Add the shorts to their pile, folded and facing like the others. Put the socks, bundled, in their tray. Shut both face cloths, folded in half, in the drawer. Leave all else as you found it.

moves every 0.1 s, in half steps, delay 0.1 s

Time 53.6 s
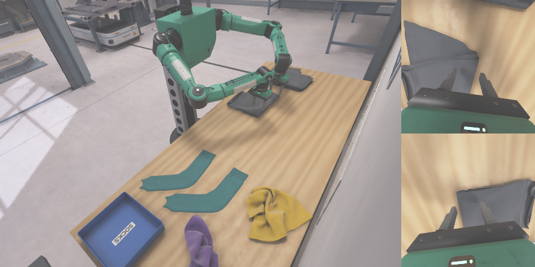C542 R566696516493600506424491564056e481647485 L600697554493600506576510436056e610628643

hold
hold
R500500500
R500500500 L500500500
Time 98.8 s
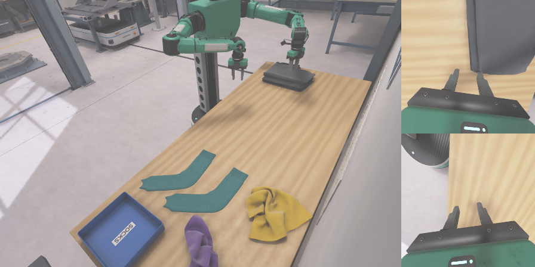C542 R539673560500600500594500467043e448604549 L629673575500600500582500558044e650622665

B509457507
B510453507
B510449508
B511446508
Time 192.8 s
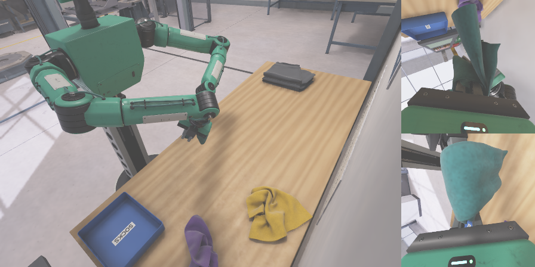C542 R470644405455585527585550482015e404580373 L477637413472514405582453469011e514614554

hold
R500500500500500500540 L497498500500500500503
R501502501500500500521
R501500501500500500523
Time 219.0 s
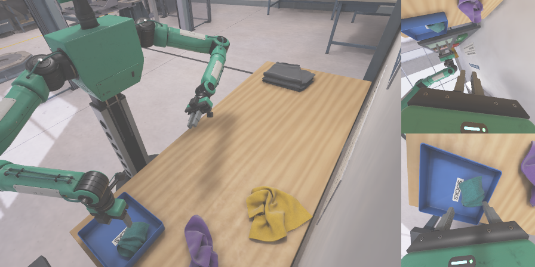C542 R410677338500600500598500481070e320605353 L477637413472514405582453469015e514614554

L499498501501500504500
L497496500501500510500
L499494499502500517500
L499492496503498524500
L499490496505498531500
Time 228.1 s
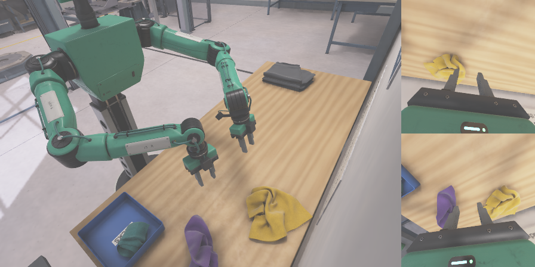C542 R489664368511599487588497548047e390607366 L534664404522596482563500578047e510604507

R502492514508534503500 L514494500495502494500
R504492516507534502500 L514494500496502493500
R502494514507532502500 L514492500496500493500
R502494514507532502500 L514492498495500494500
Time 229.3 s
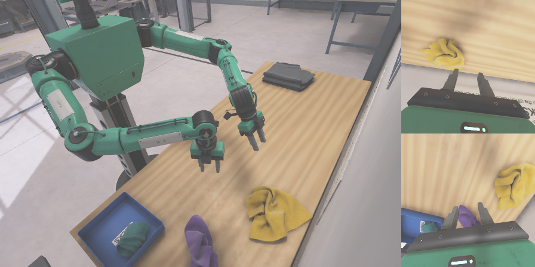C542 R493660377500600500597500475047e399608373 L544661403533590472564500576047e512602510

L500496500
hold
hold
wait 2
R496496498
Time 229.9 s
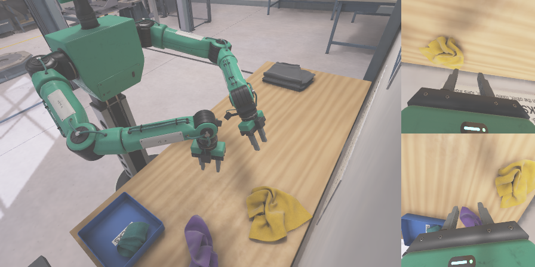C542 R493661377500600500597500474047e399608373 L544661403533590472565500576047e512602510

L496498501
R496498501
L497496500
hold
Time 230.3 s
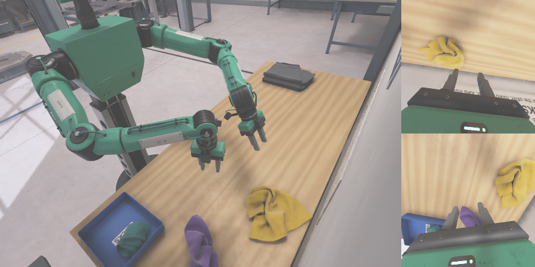C542 R492660377500600500597500474047e399608373 L544661403533590472565500576047e512602510

hold
B505498500
B513495501
B522492502
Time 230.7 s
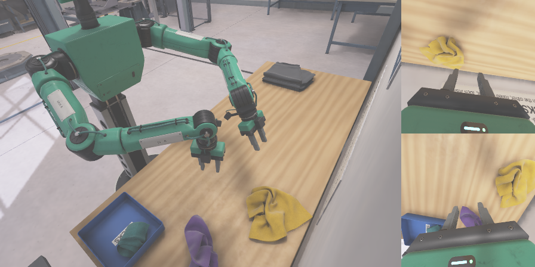C542 R494660376500600500597500474047e400608370 L545660401534590472564500576047e513602508

B530489502
B537486503
B542485504
B545484504
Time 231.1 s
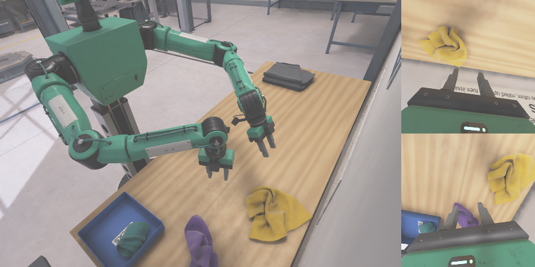C542 R502661364500600500597500475047e410608356 L553661389533590472564500577047e521603494

B545483503
B544483503
B542485503
B537487503
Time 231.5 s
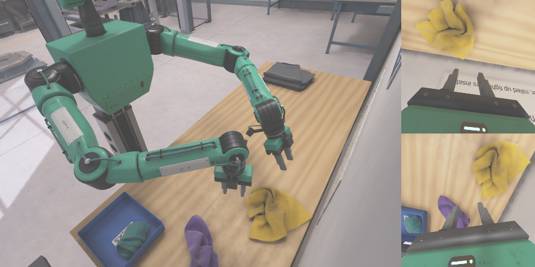C542 R514661347500600500597500476047e421608338 L565661373534590473563500578047e532602478

L498498504 B531489502
B523491502
B514494501
hold
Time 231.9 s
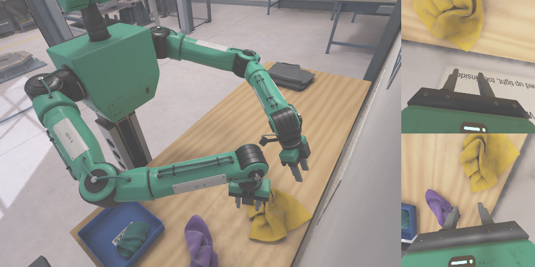C542 R522661336500600501597500476047e428608329 L573661363534590473562500578047e538602470

hold
hold
hold
hold
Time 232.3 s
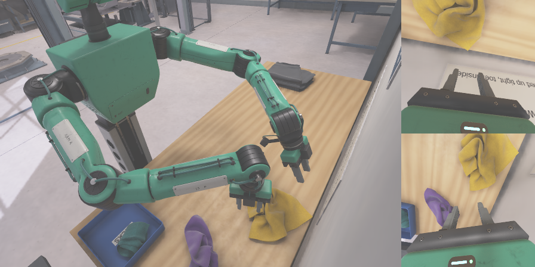C542 R521660336500600500597500476047e428608329 L572660363534590473563500578047e537602469

hold
hold
hold
hold
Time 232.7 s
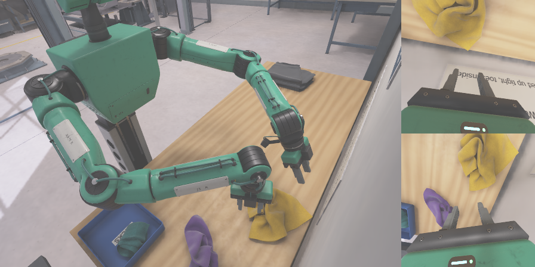C542 R522661336500600500597500476047e428608329 L573661362534590473563500578047e537602469

hold
L499500501
R499508501e507510505 L497508500e496512493
R497522503e507526505 L497522500e496526493
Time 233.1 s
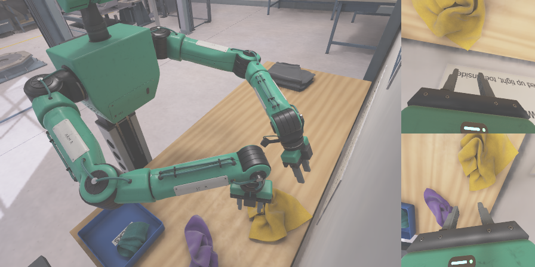C542 R522661336500600500597500476047e428609329 L573661362534590473563500578047e537603469

R496538501e505540506 L499536501e496540493
R497548500e505544506 L499546501e496546493
R499550501e505544506 L497550503e496548493
R499540501e505542506 L496542501e496546493
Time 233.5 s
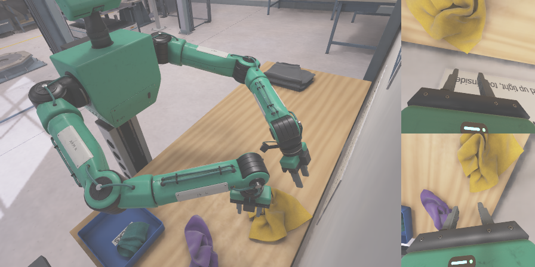C542 R521670336500600500597500476047e428618329 L573671362534590473563500578047e537613469

R497534500e507538505 L499534501e496542493
R497534500e507538505 L497534503e496540493
R497532500e507536505 L497534503e498538494
R499534501e507536505 L497532500e498538491
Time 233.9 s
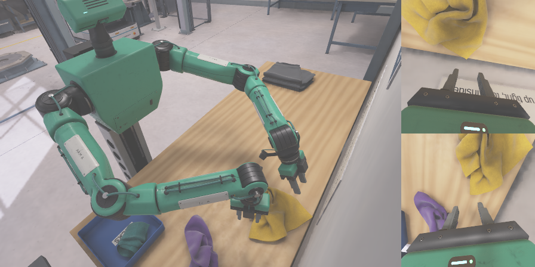C542 R521679336500600500597500476047e428627329 L572679363534590473563500578047e537621469

R499532501e505538503 L497532500e498538491
R499524501e505534503 L499524501e499536493
R497510500 L499508501
hold
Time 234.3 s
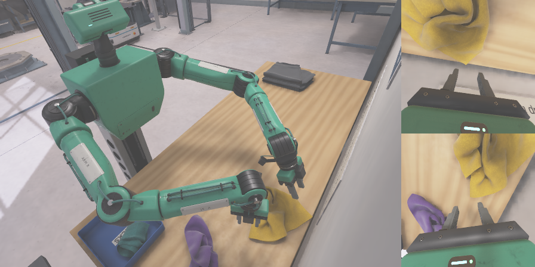C542 R522686336500600500597500476047e428633329 L573686362534590473563500578047e537628469

hold
R497500503
hold
R499502501 L500502500500502500500
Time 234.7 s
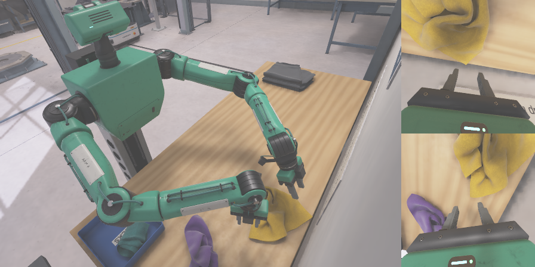C542 R521685336500600500597500476047e428633329 L572685362534590473563500578047e537627469

R506518500500506500500 L505516490500512500500
R514536501500512500500 L510534478500524500500
R520546501500514500500 L513546472500528500500
R521548500500516500500 L514546471499530499500
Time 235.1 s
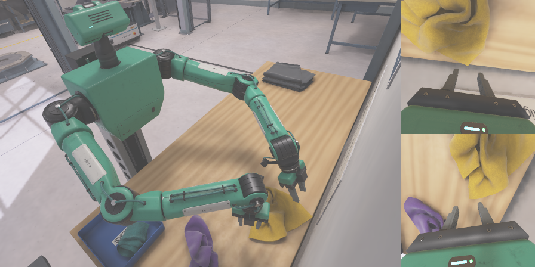C542 R525692336500600500595500469047e431636333 L575692358529590468573500568047e535631465

R518548500500516500500 L516544473499530499500
R517544501499514499500 L513542475500528500500
R510536502499508499500 L505534485500518500500
R501530501 L499526496
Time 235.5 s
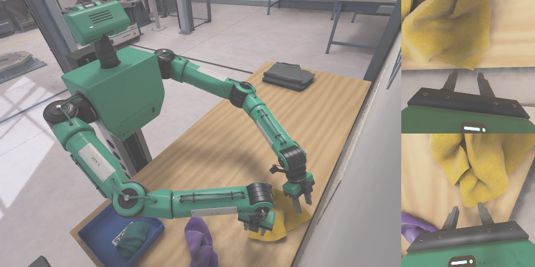C542 R528701335500600500592500460047e435640338 L578701353523590463585500553047e531635459

R499524501 L497524503
R497522500 L499524501499500499500
R497524500 L499524501
R497524500 L497522503
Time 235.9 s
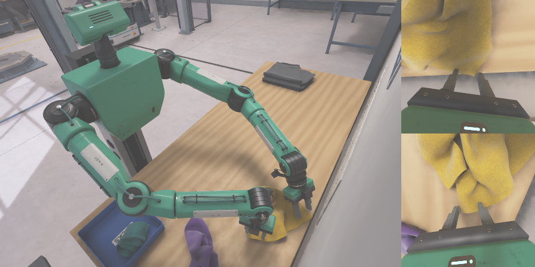C542 R529707335500600500592500460047e436642340 L578707353523590462586500552047e529639458

R497514503 L496514501
L497504500500500500497
hold
hold
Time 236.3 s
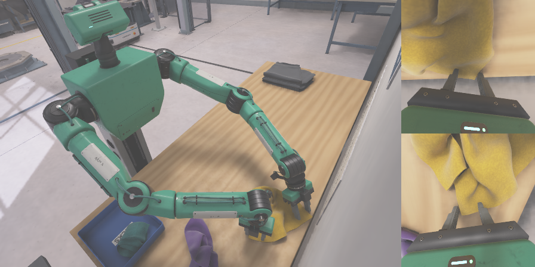C542 R529709335501600500592499460047e436643340 L578709353523590462585500552047e529639457

L499504501500500500496
L499504501500500500510
L499504501501500501503
hold
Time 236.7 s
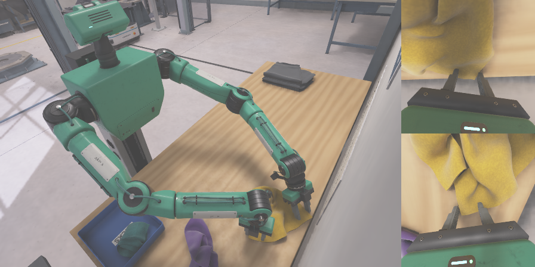C542 R529709335501600500592499460047e435643340 L578709353522590462586501552048e529639457

L500502503501500499500
R497508503500500503497 L500502503
R497508503500500503490
hold
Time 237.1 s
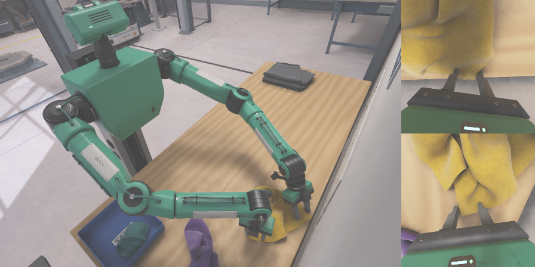C542 R529709335501600499592499460037e436643341 L578709352522590462586501551046e529639457

R494508502503500503509
hold
hold
hold
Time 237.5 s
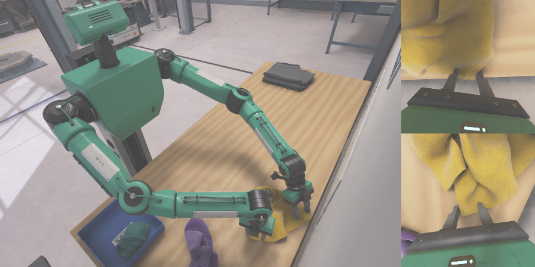C542 R529709335501600500592499460046e436643341 L578709353522590462586501552046e529640457

L500506503
R496508501501500501493 L500508503501500499493
hold
R497508500500500503494 L500508503503498500490
L500508503
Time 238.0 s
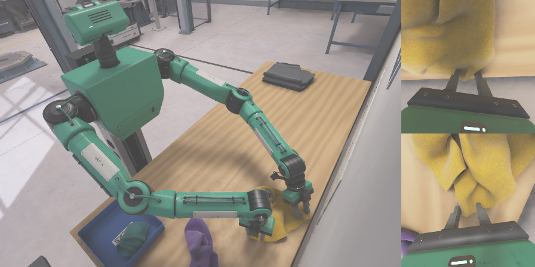C542 R529709335501600499592499460034e436643341 L577709352522590462586501552034e528640457

R497508500500500503494 L498508504501500499494
L497508503
R499506501501500501494 L500508503501500499494
L497508503
